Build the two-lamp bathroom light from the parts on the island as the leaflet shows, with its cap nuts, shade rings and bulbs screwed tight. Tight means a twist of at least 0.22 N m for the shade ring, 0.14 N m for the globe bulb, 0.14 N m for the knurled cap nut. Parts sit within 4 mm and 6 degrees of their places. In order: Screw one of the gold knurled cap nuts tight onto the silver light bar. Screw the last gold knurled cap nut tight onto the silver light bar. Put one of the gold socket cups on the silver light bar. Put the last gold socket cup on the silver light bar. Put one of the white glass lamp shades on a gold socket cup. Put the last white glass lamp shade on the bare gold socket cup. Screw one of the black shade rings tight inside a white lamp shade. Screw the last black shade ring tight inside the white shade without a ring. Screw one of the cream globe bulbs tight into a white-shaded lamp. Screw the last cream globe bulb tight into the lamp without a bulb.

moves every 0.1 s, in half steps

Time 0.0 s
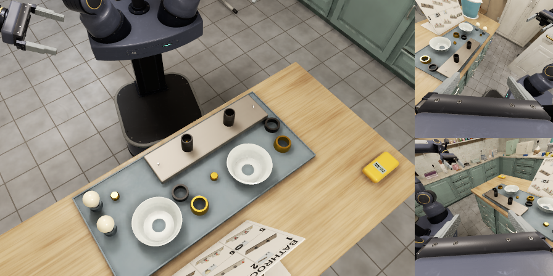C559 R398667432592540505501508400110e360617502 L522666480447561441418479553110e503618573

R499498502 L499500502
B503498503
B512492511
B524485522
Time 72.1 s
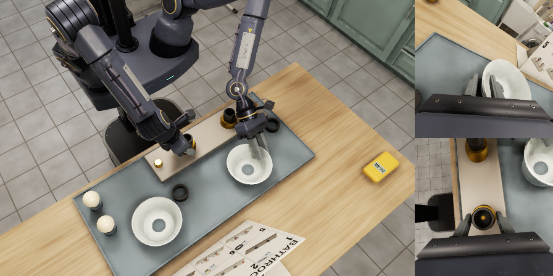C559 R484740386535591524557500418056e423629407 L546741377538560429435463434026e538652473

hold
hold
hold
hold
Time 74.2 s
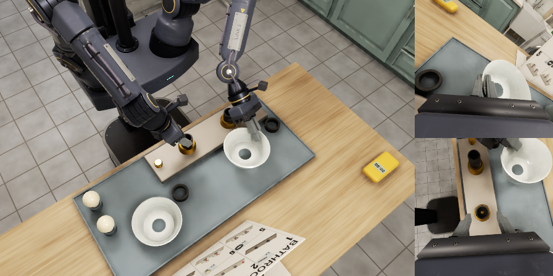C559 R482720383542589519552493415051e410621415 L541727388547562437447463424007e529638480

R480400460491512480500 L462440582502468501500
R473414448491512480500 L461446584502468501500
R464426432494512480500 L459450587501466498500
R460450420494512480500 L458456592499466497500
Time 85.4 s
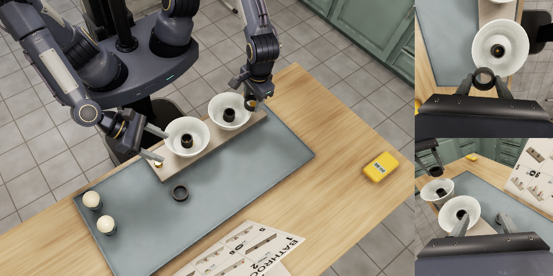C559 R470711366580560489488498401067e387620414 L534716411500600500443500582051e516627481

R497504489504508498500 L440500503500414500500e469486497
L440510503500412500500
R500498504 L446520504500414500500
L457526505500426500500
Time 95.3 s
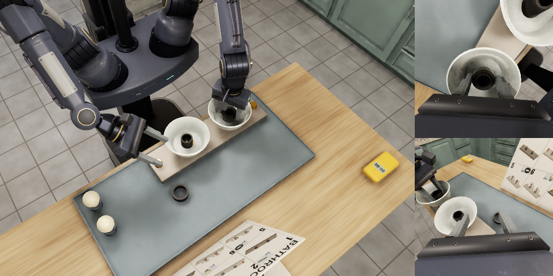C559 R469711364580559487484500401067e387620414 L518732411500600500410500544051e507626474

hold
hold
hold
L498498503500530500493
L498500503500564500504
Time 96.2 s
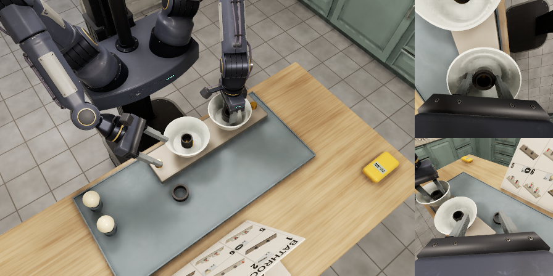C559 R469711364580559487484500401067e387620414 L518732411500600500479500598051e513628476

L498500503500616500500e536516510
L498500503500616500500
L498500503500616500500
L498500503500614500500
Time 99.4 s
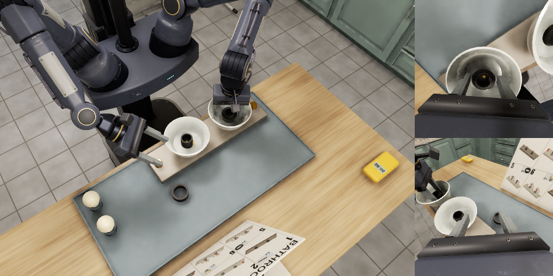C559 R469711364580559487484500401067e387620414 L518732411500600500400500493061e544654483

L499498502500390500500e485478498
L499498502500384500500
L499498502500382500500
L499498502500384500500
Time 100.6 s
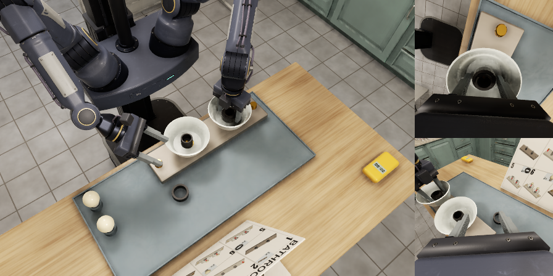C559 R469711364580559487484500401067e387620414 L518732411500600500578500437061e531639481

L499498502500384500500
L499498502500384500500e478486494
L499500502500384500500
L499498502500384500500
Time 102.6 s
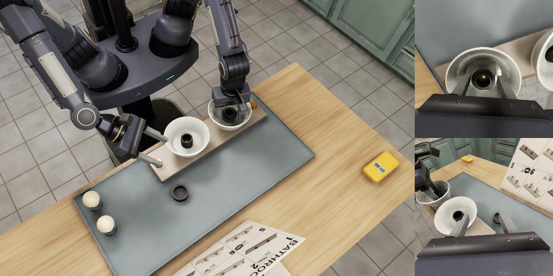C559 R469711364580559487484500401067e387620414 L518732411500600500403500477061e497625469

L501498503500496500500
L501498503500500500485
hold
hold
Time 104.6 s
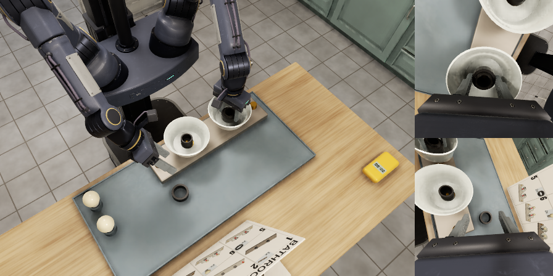C559 R474718358560579491542460419067e398621411 L519732411500600500430500571051e502625472

R516526477452422544500 L496500502500616500500
R514526478458420542500 L496500502500614500500
R511528478462416543500 L496500502500614500500
R512528479468414541500 L496500502500616500500
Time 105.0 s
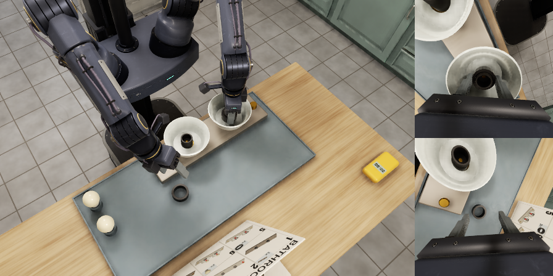C559 R477723353537593495588463471067e412625408 L519732411500600500505500600051e509627474

R510530480473412540500 L496500502500618500500
R509532482479410539500 L496500502500616500500
R507534485487410537500 L495500504500614500500
R503534488493412535500 L497500505500616500500
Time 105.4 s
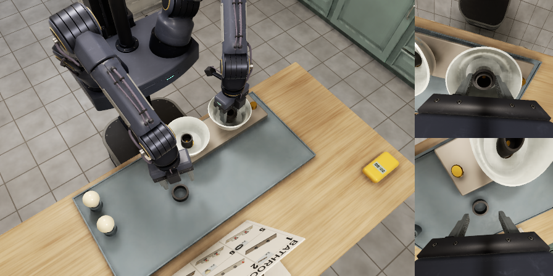C559 R480731349512599499593489536067e424633402 L519732411500600500577500564051e515629476

R499530495497428528500 L497500505500618500500
R498522499499450521500 L497500505502618501500
R497512501501474510500 L497500505502616501500e536522506
L497500505500616500500
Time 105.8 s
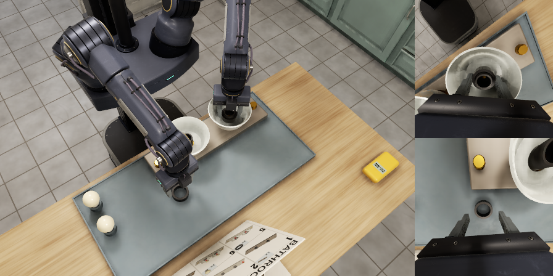C559 R479735348500600501577500564067e431640398 L518732411500600500599500484051e521632478

R499498502500498500500 L497500505500616500500
L499500506500614500500
L500500504501614498500
L500500504501614498500
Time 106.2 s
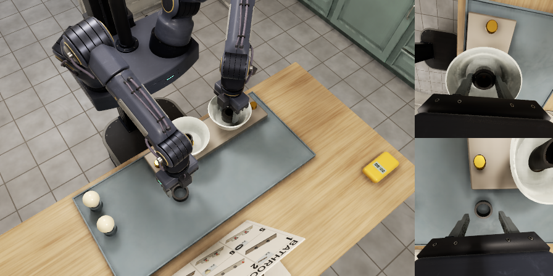C559 R479735348500600501577500564067e431640398 L518733411500600500556500417051e527636480

L500500504501616498500
L500500504500618500500
L500500504500616500500e532528505
L501500503500614500500
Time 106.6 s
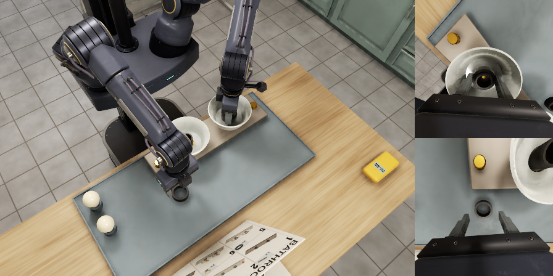C559 R479735348500600501577500564067e431640398 L518733411500600500476500403051e532640481

L501500503500616500500
L501500503500616500500
R499500502 L499500502500616500500
L499500502498614499500e531538503
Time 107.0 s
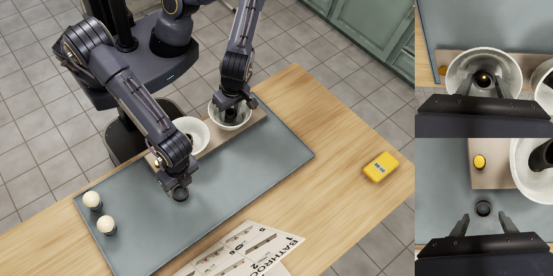C559 R479735348500600501577500564067e431640398 L518733411500600500411500454051e537645482

L499500502498612499500
L499500502500602500514
L499500502500568500510
hold
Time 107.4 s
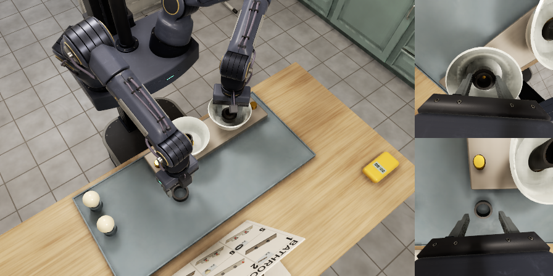C559 R479735348500600501577500564067e431640398 L518733412500600500401500511051e542651482

hold
hold
hold
L497498501500492500500
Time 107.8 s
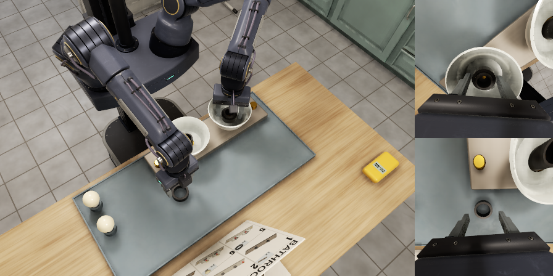C559 R479735348500600501577500564067e431640398 L518733412500600500401500511061e542651483

L497498501500454500500
L499498502500414500500e488486497
L499498502500392500500
L499498502500386500500
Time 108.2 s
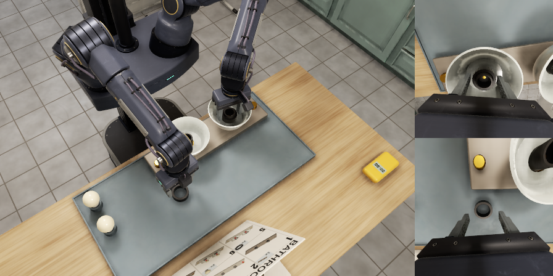C559 R479735348500600501577500564067e431640398 L518733412500600500413500451061e540648482

L497498501498382499500
L499498502500386500500
L499498502500386500500e481482493
L499498502500386500500
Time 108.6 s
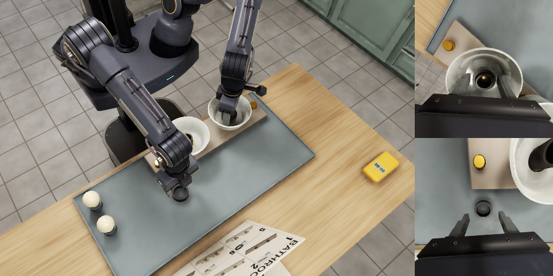C559 R479735348500600501577500564067e431640398 L518733411500600500477500403061e535642481

L499498502500386500500
L499498502500382500500
L497498501500386500500
L499498502500386500500
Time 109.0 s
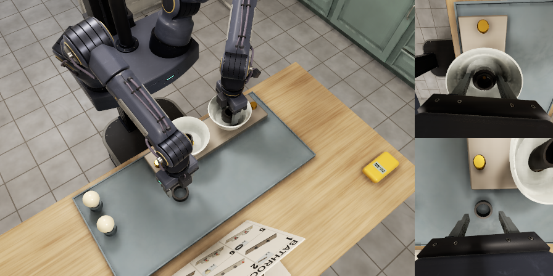C559 R479735348500600501577500564067e431640398 L518733411500600500558500419061e529638480

L499498502500386500500
L499498502500386500500e480488490
L499498502500386500500
L499498502500384500500
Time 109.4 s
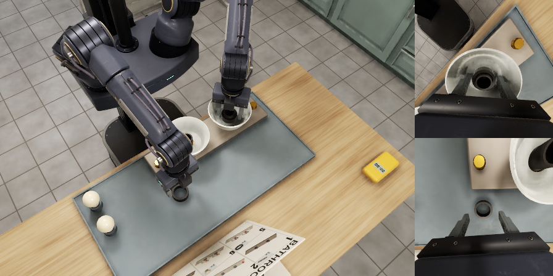C559 R479735348500600501577500564067e431640398 L518733411500600500598500478061e524634479

L497498501500386500500
L497498501500386500500
L499500502500386500500
L499500502500386500500
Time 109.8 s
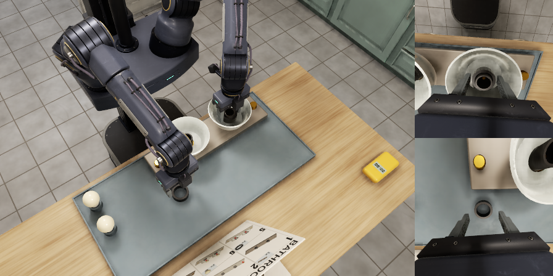C559 R479735348500600501577500564067e431640398 L518733411500600500576500565061e518631477

L499498502499384502500
L499498502500386500500
L499498502500386500500e477492491
L499498502500386500500
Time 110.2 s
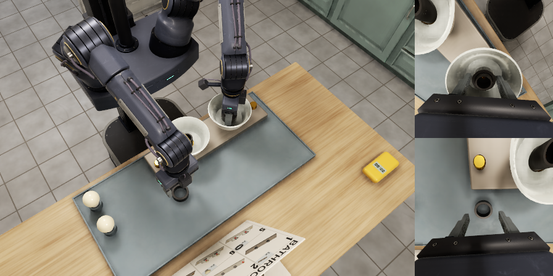C559 R479735348500600501577500564067e431640398 L518733411500600500502500600061e512628475

L501498503500384500500
L499500502500386500500
L497500501500386500500
L499498502500386500500
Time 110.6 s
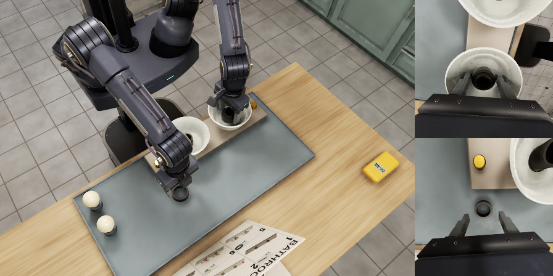C559 R479735348500600501577500564067e431640398 L518733411500600500435500576061e506626472

L499498502500386500500
L499498502500384500500
L498500503501384498500
L499500502501394498485e438500472
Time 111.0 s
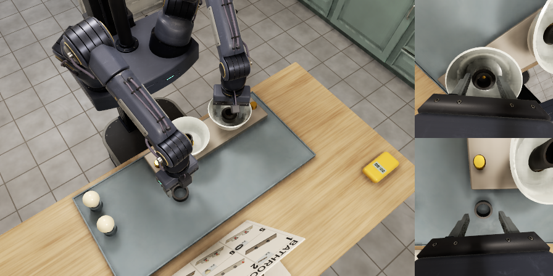C559 R479735348500600501577500564067e431640398 L518733412500600500400500493061e498625469

L499498502498432499500
L500496500498476499500
L501498503
hold
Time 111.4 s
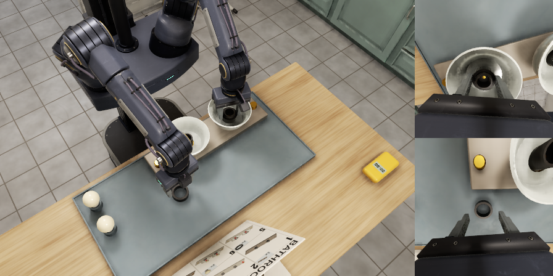C559 R479735348500600501577500564067e431640398 L518733411500600500404500473051e491625467

hold
hold
L499500502500500500493
L499500502500500500504
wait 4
R497514501 L499500502500536500500e491502492
R497530501 L499502502500576500500
R497542501 L499502502500600500500
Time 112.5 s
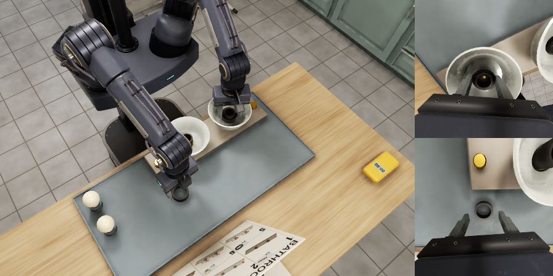C559 R479738348500600501577500564067e431641397 L518733411500600500400500498051e491625467

R499546502 L499502502500610500500
R499540502 L499502502500612500500
R499530502498500499478 L498502503500616500500
R500514500 L498502503500614500500
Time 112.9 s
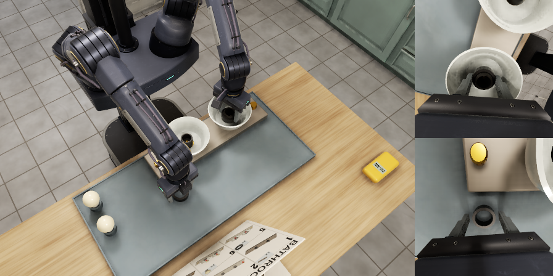C559 R479746348500600500577500564067e433645395 L519733411500600500430500571051e499625470

R499504502 L498502503500616500500
L496502502500616500500
R499498502 L496502502500616500500
L496502502500614500500
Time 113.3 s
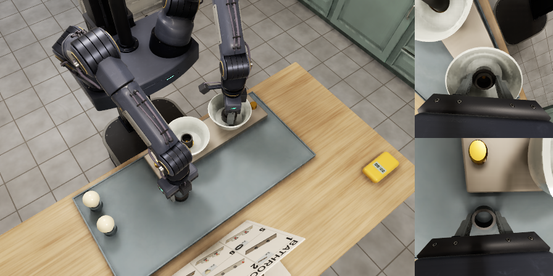C559 R479747348500600500577500564050e434645395 L519733411500600500505500600051e506626473

L498502503500618500500
R499498502500500500493 L498502503500616500500
R499498502500500500504 L498502503500618500500
L498502503500614500500
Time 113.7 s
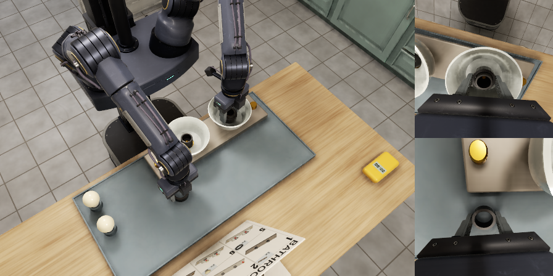C559 R479747348500600500577500564050e434645395 L519733411500600500578500563051e512628475

L498502503502616501500
L498502503500616500500
L498502503500618500500
L498502503500616500500
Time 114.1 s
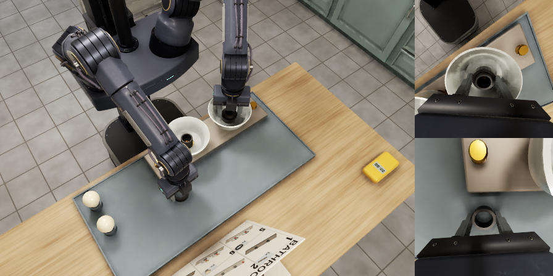C559 R479747348500600500577500564050e434645395 L518733411500600500599500486051e518631477

L498502503500618500500
L498502503500616500500e535522507
L500502504500616500500
L500502504500616500500
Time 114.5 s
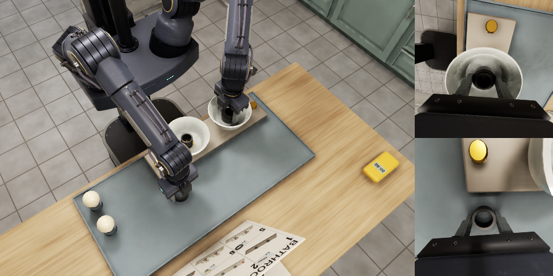C559 R479747348500600500577500564050e434645395 L518733411500600500555500416051e525635479

L500502504501616498500
L500502504501616498500
L500502504500614500500
L499502502500618500500
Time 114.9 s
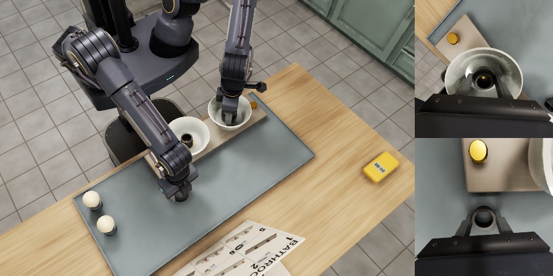C559 R479747348500600500577500564050e434645395 L518733411500600500476500403051e530638480

L499502502500616500500
L499502502500608500500
L499502502500594500500
L499502502500580500500e524524503
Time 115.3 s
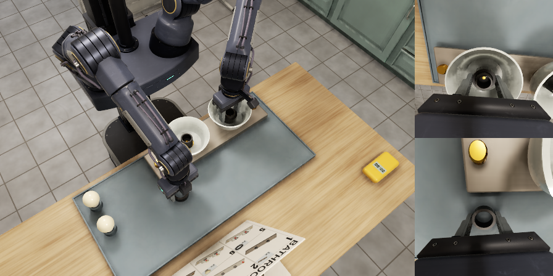C559 R479747348500600500577500564050e434645395 L518733411500600500415500447051e535642481

L499502502500564500500
L499502502500556500500
L499502502500556500500
L499502502500556500500
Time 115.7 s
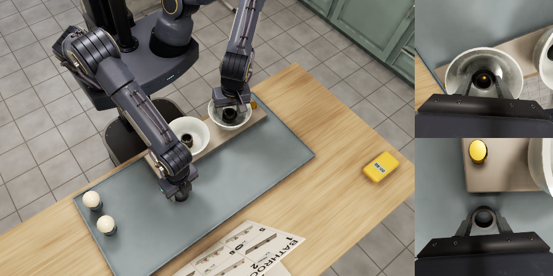C559 R479747348500600500577500564050e434645395 L518733411500600500401500486052e538645482

L498500503500558500500
L498500503500550500500e524532503
L496502502500540500500e552576503
L495502501500536500500e578638498
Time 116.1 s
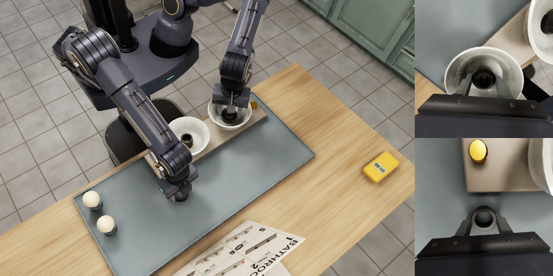C559 R479747348500600500577500564050e434645395 L519733412501600500402501520051e543653482

L497500498499526502500e570646496
L497498498
hold
Le503512499
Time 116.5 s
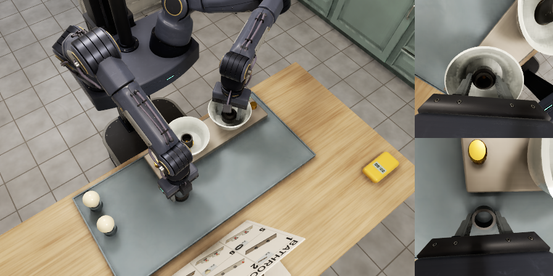C559 R479747348500600500577500564050e434645395 L519733412500600500405500530051e552670482

hold
hold
hold
L498498499499502502514
L498498499499502502509
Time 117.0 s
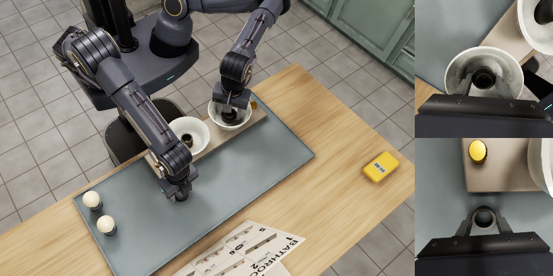C559 R479747348500600500577500564050e434645395 L519734412500600500405500531051e552671482

hold
hold
hold
hold
R499486502500494500500 L498490503
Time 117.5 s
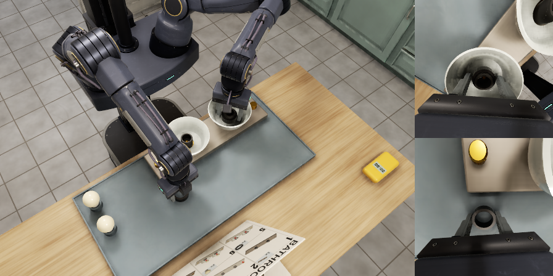C559 R479747348500600500577500564050e433645395 L518733411499600500405499531060e552672482

R498466503500480500500 L498472503e501504498
R499448506500454500500 L499456502e500504496
R498440508500422500500 L499446502e499502495
R500438512500402500500 L509442508499492495500e497486505
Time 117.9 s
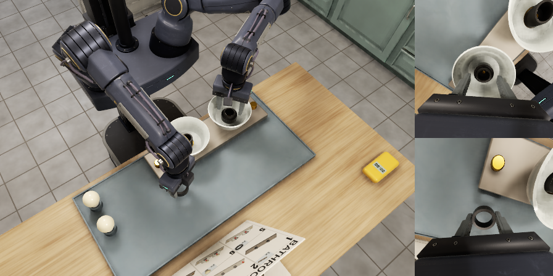C559 R479737349500600500544500590050e429641396 L519724412500600500405500531060e552672482

R500438519500394500500 L526446523497478486500e498472522
R502442527500394500500 L546454540495460478500
R504446533500392500500 L567458555490442470500
R502450539499392502500 L581460563483434466500e491440584
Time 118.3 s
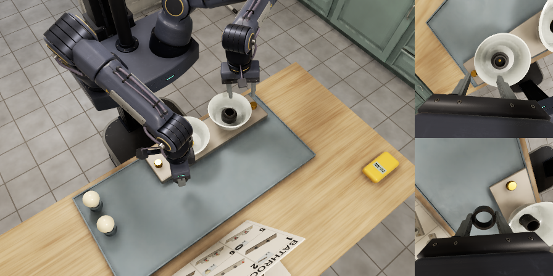C559 R480725354500600500469500595050e422636397 L530715420518598497402518498060e551662492

R502456546500394500500 L587462569479432466500e488446589
R506462553500394500500 L588466570474432466500e483450590
R504470554500394500500 L585470568469432467500e477452589
R505478557500394500500 L585472568464436467500e472460588
